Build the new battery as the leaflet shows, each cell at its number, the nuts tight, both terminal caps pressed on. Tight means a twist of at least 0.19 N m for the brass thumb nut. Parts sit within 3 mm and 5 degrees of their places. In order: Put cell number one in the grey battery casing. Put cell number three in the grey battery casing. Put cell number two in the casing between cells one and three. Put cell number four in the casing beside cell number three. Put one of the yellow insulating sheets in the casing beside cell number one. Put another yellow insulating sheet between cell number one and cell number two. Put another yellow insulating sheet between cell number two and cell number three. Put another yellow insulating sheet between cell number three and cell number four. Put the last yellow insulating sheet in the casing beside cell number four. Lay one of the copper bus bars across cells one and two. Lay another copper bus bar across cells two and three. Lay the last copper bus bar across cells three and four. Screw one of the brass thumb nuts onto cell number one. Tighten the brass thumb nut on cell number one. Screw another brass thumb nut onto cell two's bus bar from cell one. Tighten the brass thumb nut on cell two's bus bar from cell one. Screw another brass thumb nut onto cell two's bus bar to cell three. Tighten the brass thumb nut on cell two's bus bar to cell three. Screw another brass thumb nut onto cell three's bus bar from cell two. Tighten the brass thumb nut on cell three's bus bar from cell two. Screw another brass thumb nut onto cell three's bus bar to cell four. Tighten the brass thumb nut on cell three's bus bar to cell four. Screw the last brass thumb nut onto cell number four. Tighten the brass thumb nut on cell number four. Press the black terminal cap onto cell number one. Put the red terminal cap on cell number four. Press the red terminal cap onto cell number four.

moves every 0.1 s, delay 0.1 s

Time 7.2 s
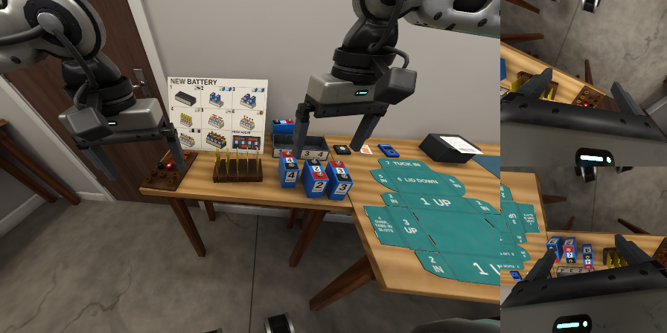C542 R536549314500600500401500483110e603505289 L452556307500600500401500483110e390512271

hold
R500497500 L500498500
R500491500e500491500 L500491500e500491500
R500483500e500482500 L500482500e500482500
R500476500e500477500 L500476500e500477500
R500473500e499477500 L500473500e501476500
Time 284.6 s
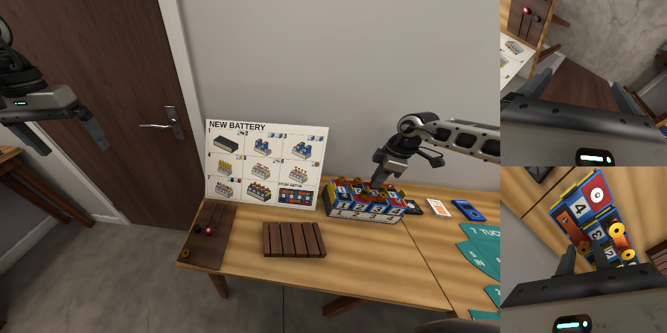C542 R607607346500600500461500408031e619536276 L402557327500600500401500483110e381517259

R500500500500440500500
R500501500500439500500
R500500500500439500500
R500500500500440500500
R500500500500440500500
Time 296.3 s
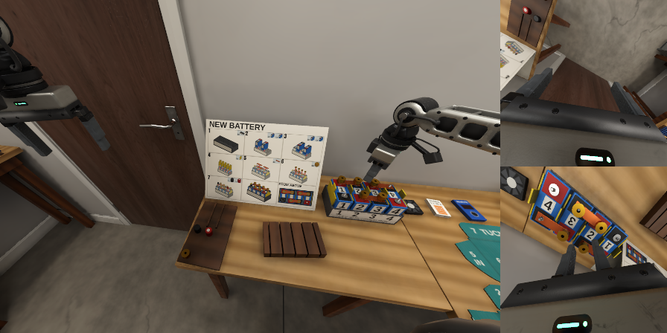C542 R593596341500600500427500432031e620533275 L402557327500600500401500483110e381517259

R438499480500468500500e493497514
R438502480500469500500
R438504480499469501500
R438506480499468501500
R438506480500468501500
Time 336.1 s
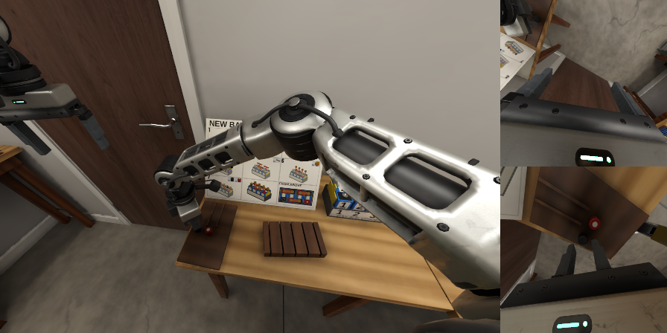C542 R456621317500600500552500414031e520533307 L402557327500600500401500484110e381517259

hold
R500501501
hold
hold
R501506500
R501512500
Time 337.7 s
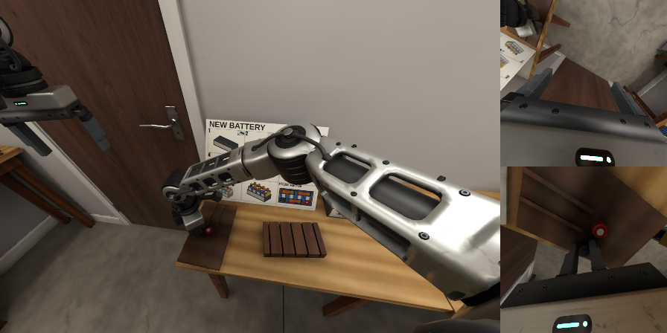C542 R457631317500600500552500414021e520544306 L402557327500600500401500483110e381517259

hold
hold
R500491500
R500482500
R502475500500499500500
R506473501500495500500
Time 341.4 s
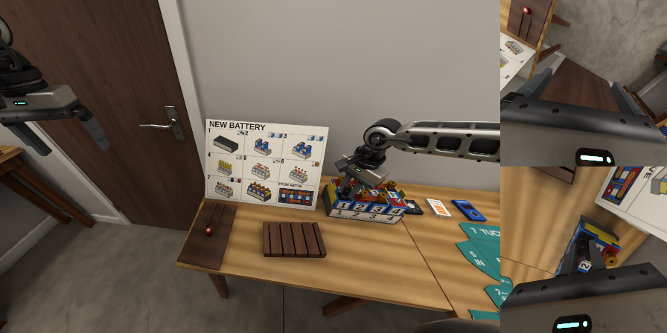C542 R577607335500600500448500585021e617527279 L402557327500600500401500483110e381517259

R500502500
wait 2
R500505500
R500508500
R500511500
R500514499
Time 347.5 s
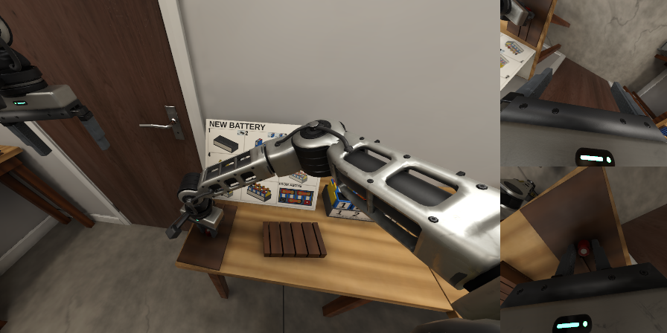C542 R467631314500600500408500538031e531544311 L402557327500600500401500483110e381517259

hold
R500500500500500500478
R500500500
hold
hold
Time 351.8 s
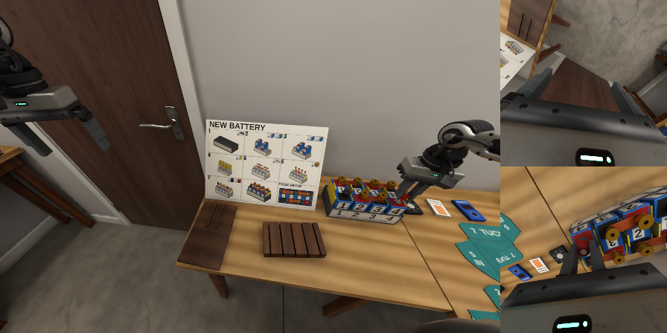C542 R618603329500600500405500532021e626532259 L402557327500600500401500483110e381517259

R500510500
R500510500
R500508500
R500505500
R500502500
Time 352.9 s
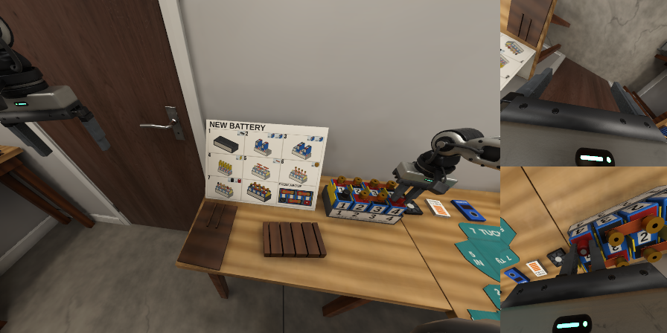C542 R618609329500600500405500532021e626532261 L402557327500600500401500483110e381517260

R500514499
hold
hold
R500507498
R500503498
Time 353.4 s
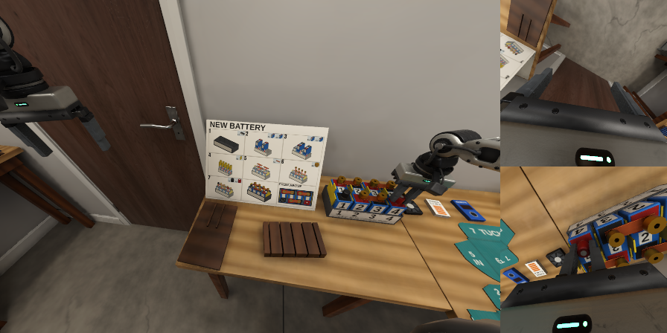C542 R618609330500600501405500532021e626532261 L402558327500600500401500483110e381517260

R500500498
R500498499
hold
hold
hold
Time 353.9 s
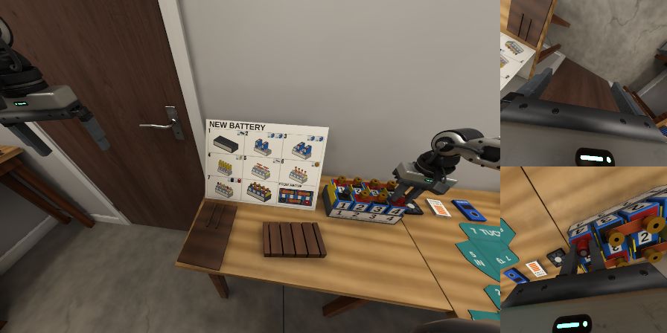C542 R618609329500600500405500532021e625532260 L402557327500600500401500483110e381517259

R500501499
R500502499
hold
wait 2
R500501499500500500510
hold
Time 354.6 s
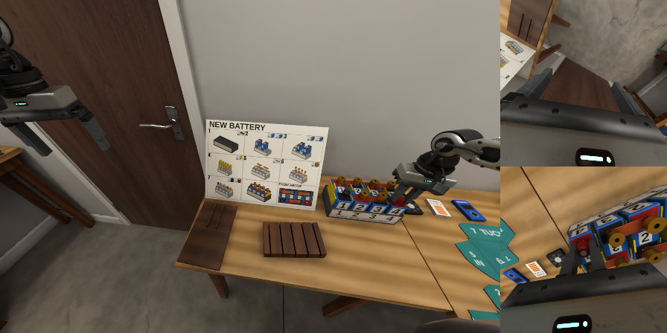C542 R618609329500600500405500532021e625532260 L402557327500600500401500483110e381517259

R500500500
hold
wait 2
R500492500
R500485500
R500482500
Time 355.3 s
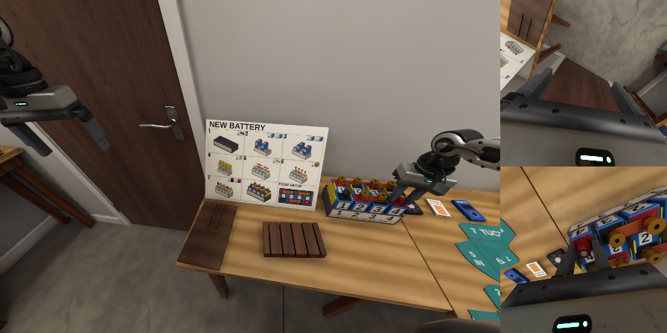C542 R618608329500600500405500532031e626532260 L402557327500600500401500483110e381517259

R500484500
R500490500
hold
hold
R500500501500500500469
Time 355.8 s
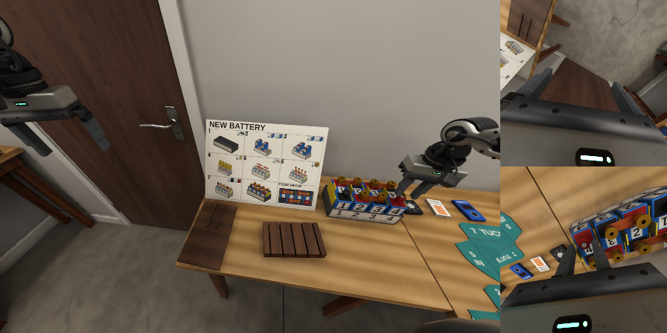C542 R618602328500600500405500532031e626532258 L402557327500600500401500483110e381517259

hold
hold
hold
R500501500
R500503500
R500506500
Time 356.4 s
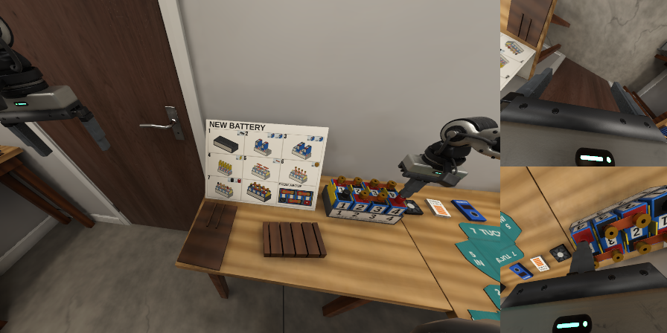C542 R618602329500600500405500532000e626532258 L402557327500600500401500483110e381517259

R500508499
R500508499
R500508500
R500512500
R500515499
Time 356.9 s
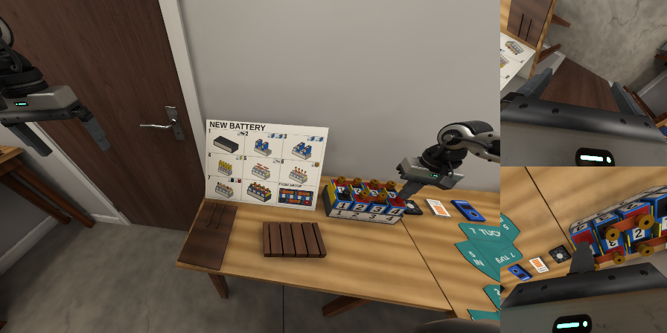C542 R618604329500600501405500532000e626532259 L402557327500600500401500483110e381517260

R500517499
hold
hold
hold
R500510500
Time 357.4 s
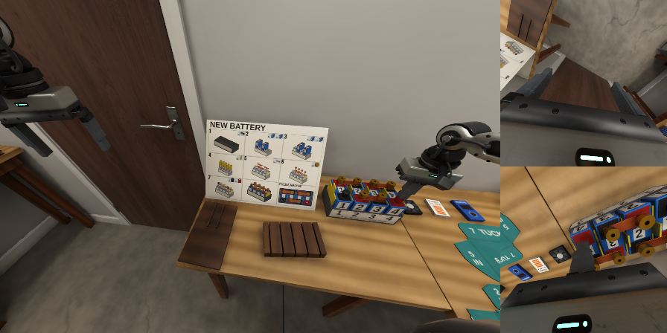C542 R618604330501600501405500532000e626532260 L402558327500600500401500483110e381517260

R500504500
R500498500
R500493500500499500530
R499492500
hold
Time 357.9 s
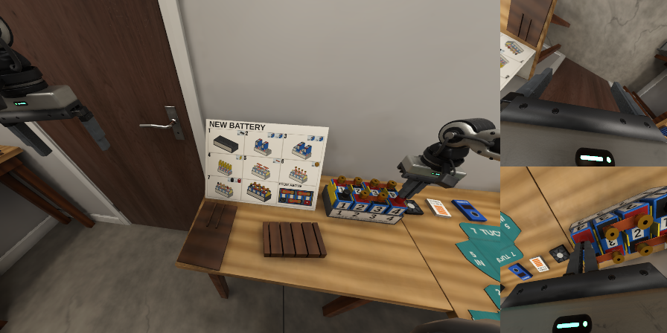C542 R618602329500600500405500531021e626532259 L402557327500600500401500483110e381517259

hold
R501501500
R501505500
R500510500
R500513500
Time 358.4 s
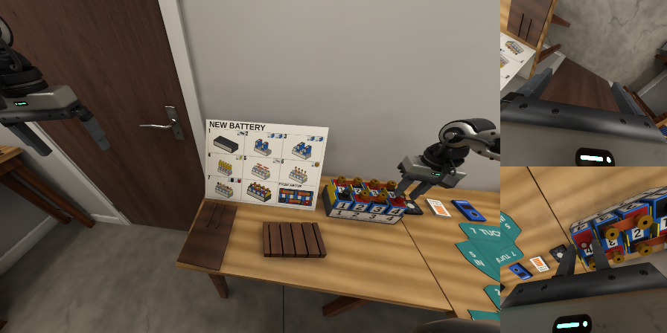C542 R618603329500600500405500531030e626532259 L402557327500600500401500483110e381517259

R500514500
R500510500
R500506500
hold
hold
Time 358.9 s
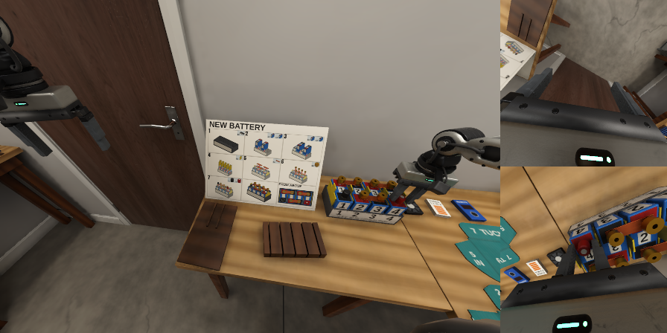C542 R618608329500600500405500531030e626532260 L402557327500600500401500483110e381517259

R499500500500500500480
hold
R500500500
hold
hold
hold
hold
hold
R500499500
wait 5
R500498500
hold
hold
R500498500500500500510
hold
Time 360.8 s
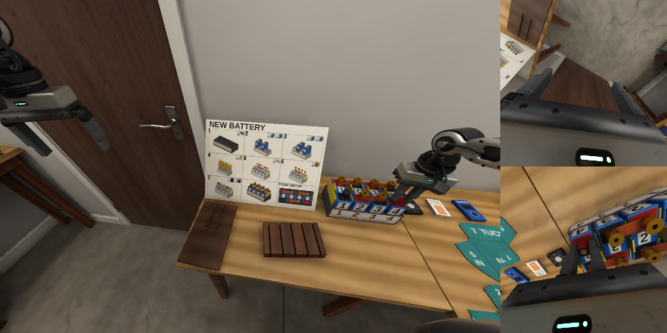C542 R618608329500600500405500531021e625532260 L402557327500600500401500483110e381517259

hold
hold
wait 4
R500501500
R500502500
hold
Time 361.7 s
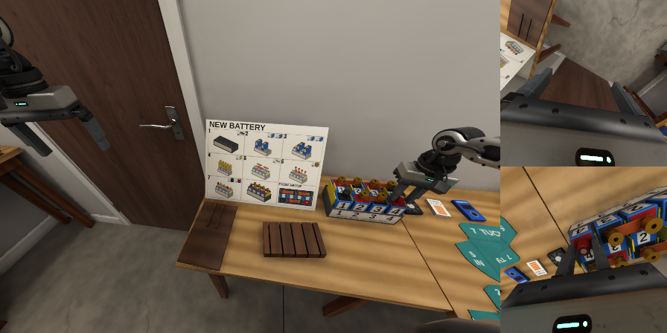C542 R618608329500600500405500531031e626532260 L402557327500600500401500483110e381517259

hold
hold
R500493500
R500483500
R504469499
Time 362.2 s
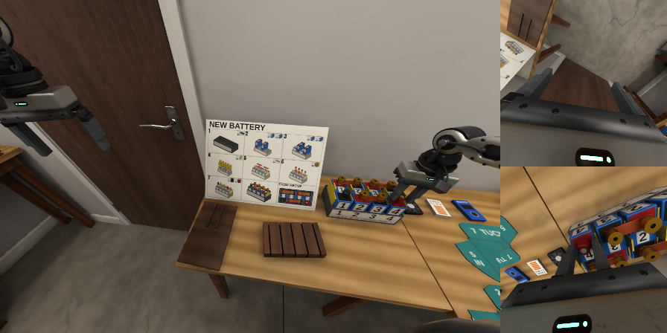C542 R618606329500600500405500531031e626532260 L402557327500600500401500483110e381517259

R509459497500500500529
R518453495
R526453493
R530461491
R529473491e500504494
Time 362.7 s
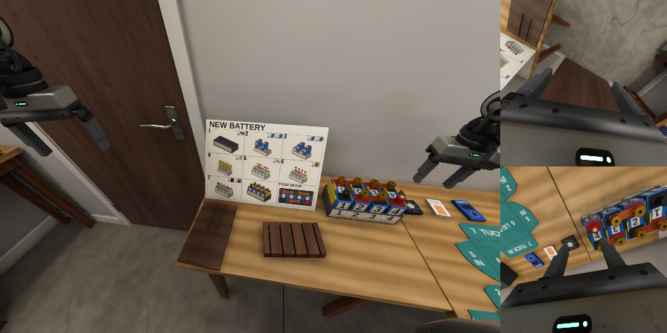C542 R626584326500600500405500531060e627532254 L402557327500600500401500483110e381517259

R522490493e500504496
R513503496e499503498
R506508499
R502507500
hold
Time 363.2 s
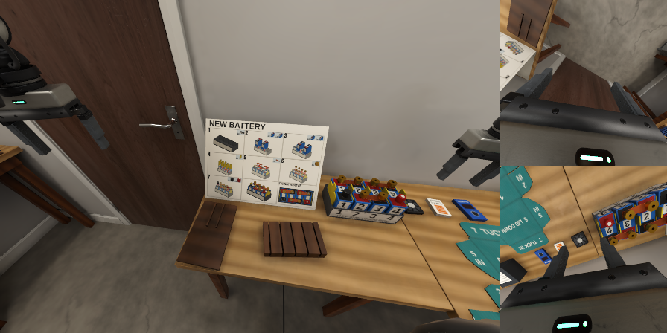C542 R635580323500600500405500531060e627533252 L402557327500600500401500483110e381517260

hold
hold
hold
hold
hold
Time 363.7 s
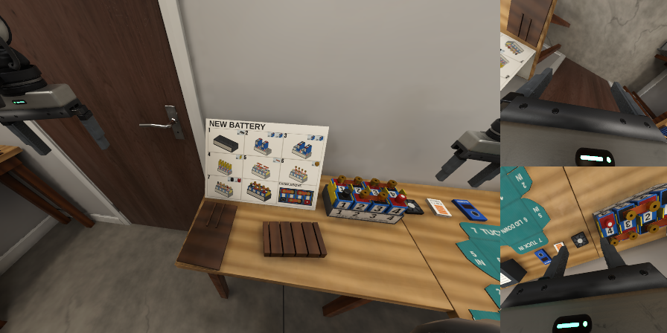C542 R635581323500600500405500531060e627533252 L402557327500600500401500483110e381517259

hold
hold
hold
hold
hold
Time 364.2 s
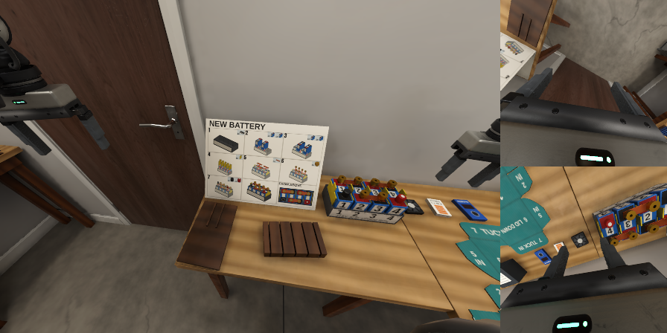C542 R635581323500600500405500531060e627533252 L402557327500600500401500483110e381517259

done
